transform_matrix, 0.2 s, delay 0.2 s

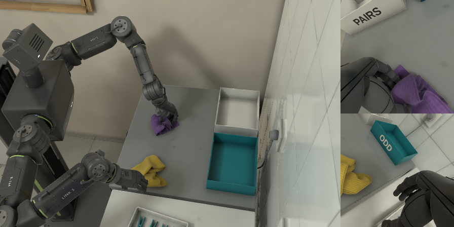R 418 -322 132, 0 0 -100, 99 15 0, 44, tips 12 11 104, 18 67 105, 3 68 106, -10 68 102, -23 70 92. L 519 60 21, -27 -13 -95, -90 -33 30, 35, tips 12 -15 104, 18 -62 105, 3 -64 104, -11 -60 102, -23 -63 92. Base. Camera 617 -898 1160, -5 66 -75, 100 1 -6
right matrix: -0.154 0.988 -0.001 0.418 0.988 0.154 0.000 -0.322 0.001 -0.001 -1.000 0.132; gripper: 0.044; thumb: 0.012 0.011 0.104; index: 0.018 0.067 0.105; middle: 0.003 0.068 0.106; ring: -0.010 0.068 0.102; little: -0.023 0.070 0.092
left matrix: 0.354 -0.896 -0.268 0.519 -0.934 -0.329 -0.135 0.060 0.033 0.298 -0.954 0.021; gripper: 0.035; thumb: 0.012 -0.015 0.104; index: 0.018 -0.062 0.105; middle: 0.003 -0.064 0.104; ring: -0.011 -0.060 0.102; little: -0.023 -0.063 0.092
base: 0.000 0.000 0.000

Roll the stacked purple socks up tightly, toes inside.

right matrix: -0.154 0.988 -0.002 0.419 0.988 0.154 0.000 -0.322 0.000 -0.002 -1.000 0.132
left matrix: 0.344 -0.937 -0.068 0.517 -0.939 -0.342 -0.029 0.057 0.004 0.074 -0.997 0.047; gripper: 0.054; thumb: 0.012 -0.003 0.104; index: 0.018 -0.070 0.105; middle: 0.004 -0.070 0.105; ring: -0.011 -0.069 0.102; little: -0.023 -0.071 0.092
